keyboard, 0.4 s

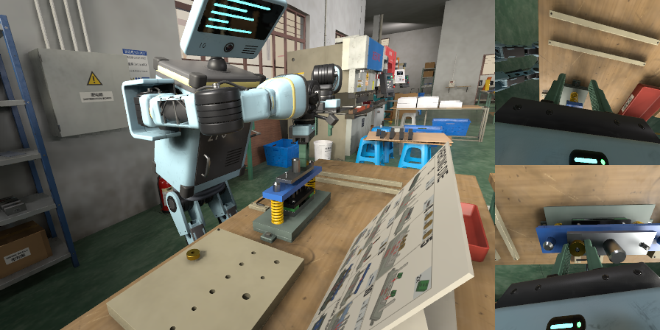R 166 221 755, 0 100 0, -41 0 -91, 27. L 278 165 946, 1 100 0, 80 -1 -60, 45. Base. Camera 377, -2 28 96, 100 6 0

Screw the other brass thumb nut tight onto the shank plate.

R> e49 x27
